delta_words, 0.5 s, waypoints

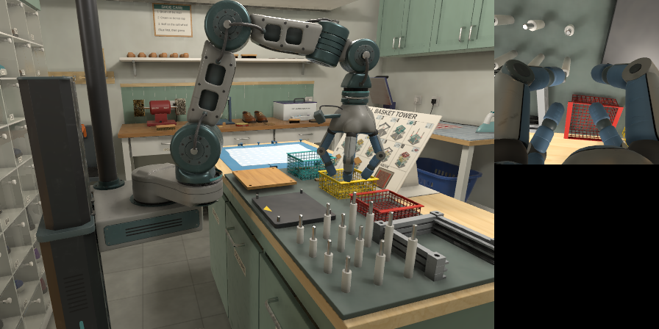R 242 221 746, -1 100 0, 35 0 94, 52, tips 0 -33 158, 38 0 158, 0 38 158, -38 0 158. Base. Camera 391, 0 26 96, 100 1 0

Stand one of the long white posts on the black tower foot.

R right 11 down 25 near 18 cw 7 close 14t500504500i493500500m500493500r507500500 B500500500
